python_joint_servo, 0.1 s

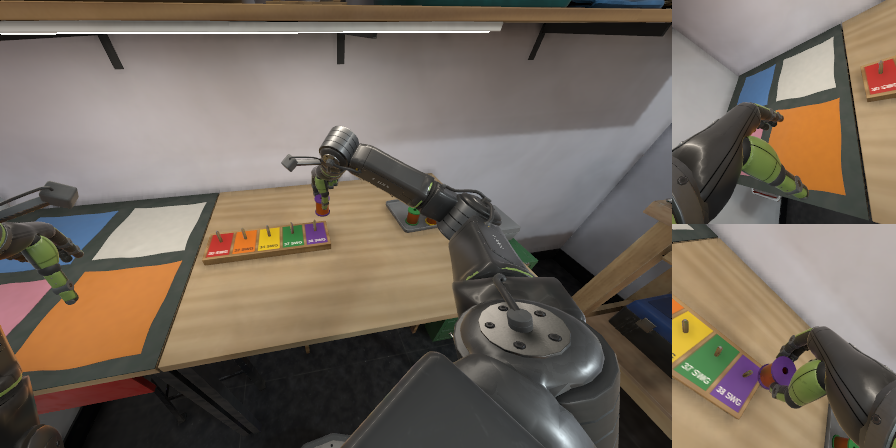R joints 61 58 -44 100 -132 89 -131, 547 -375 951, 0 -1 -100, 93 -36 0, 31, tips 15 23 124, 24 69 125, 6 69 125, -10 43 56, -22 42 51. L joints 58 2 -13 95 7 -115 15, 573 139 1009, 0 0 -100, -100 0 0, 96, tips 15 12 123, 21 -106 124, 4 -106 125, -13 -107 122, -28 -104 102. Torso joints 357. Base. Head -39 40. Camera 89 -55 1335, 59 -48 -65, -63 -78 0
right.servo_j([1.060, 1.020, -0.767, 1.748, -2.299, 1.549, -2.293])
right.gripper.move(0.031)
right.move_thumb(0.015, 0.023, 0.124)
right.move_index(0.024, 0.069, 0.125)
right.move_middle(0.006, 0.069, 0.125)
right.move_ring(-0.010, 0.043, 0.056)
right.move_little(-0.022, 0.042, 0.051)
left.servo_j([1.004, 0.028, -0.234, 1.666, 0.117, -2.007, 0.259])
left.gripper.move(0.096)
left.move_thumb(0.015, 0.012, 0.123)
left.move_index(0.021, -0.106, 0.124)
left.move_middle(0.004, -0.106, 0.125)
left.move_ring(-0.013, -0.107, 0.122)
left.move_little(-0.028, -0.104, 0.102)
torso.move(0.357)
base.move(0.000, 0.000, 0.000)
head.move(-0.681, 0.700)

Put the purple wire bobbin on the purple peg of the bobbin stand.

right.servo_j([1.064, 0.990, -0.782, 1.748, -2.320, 1.558, -2.270])
right.gripper.move(0.016)
right.move_thumb(0.017, 0.045, 0.118)
right.move_index(0.022, 0.059, 0.122)
right.move_middle(0.006, 0.059, 0.122)
right.move_little(-0.021, 0.041, 0.052)
